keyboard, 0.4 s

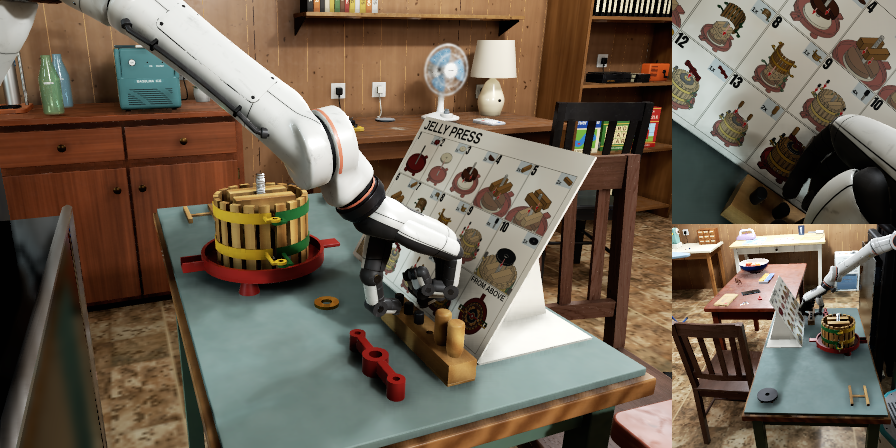R 106 369 720, 4 100 1, 93 -5 37, 12, tips 25 43 155, 25 91 156, 9 62 105, -14 57 94, -30 56 84. Base. Camera 414, 0 31 95, 100 0 0

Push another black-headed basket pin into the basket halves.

> f1 x5 thumb 0 6 0 index 0 -5 0
